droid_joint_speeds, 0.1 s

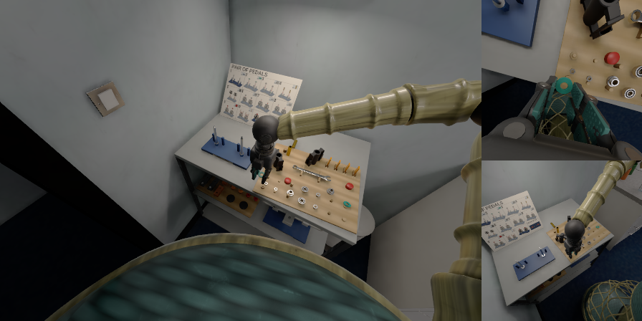R joints 105 24 67 122 94 69 -70, 546 44 102, 0 -1 -100, -27 -96 1, 29. Torso joints 659. Camera 124 18 683, 63 16 -76, 25 -97 0

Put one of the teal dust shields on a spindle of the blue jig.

[0.05, -0.28, 0.18, -0.43, 0.28, 0.13, -0.17, 0.84, -0.006]
